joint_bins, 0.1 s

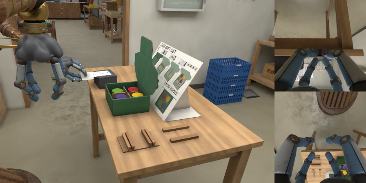R joints 67 84 -88 145 88 -96 33, 424 -243 219, 0 0 -100, 72 70 0, 58, tips 0 -39 179, 40 0 179, 0 39 179, -39 0 179. L joints 99 74 -134 125 -14 -39 40, 573 448 5, 82 2 -57, -42 69 -58, 22, tips 0 19 180, 21 0 179, 0 -22 180, -23 -1 180. Torso joints 329. Base. Camera 512 -891 505, 29 86 -42, 95 -30 4

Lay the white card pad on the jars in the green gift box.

128 128 128 128 128 128 128 76 128 128 128 128 128 128 128 128 128 128 128 128 128 128 128 128 128 128 128 28 128 128 128 127 128 127 128 128 128 128 128 128 128 128 128 128
